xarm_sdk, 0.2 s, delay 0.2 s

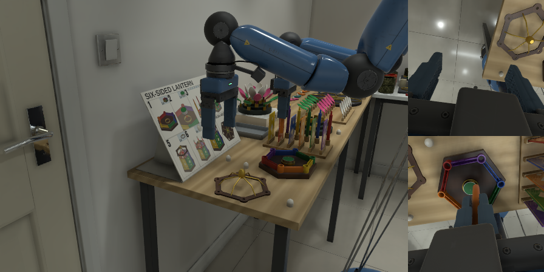R 448 36 179, 0 -1 -100, 0 -100 1, 11. L 483 417 235, 0 0 -100, 0 -100 0, 94. Base. Camera 126 1092 489, 48 -81 -34, -86 -51 0
right.set_servo_cartesian([448.1, 36.2, 179.0, 179.7, -0.3, 0.0])
right.set_gripper_position(99)
left.set_servo_cartesian([482.5, 417.5, 234.8, -180.0, 0.0, 0.0])
left.set_gripper_position(850)
base.move(0.0, 0.0, 0.0)

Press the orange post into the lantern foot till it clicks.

right.set_servo_cartesian([418.8, 117.2, 140.8, 180.0, -0.2, 0.0])
right.set_gripper_position(0)
left.set_servo_cartesian([482.5, 417.4, 234.8, -180.0, 0.0, 0.0])
base.move(0.0, 0.1, 0.0)
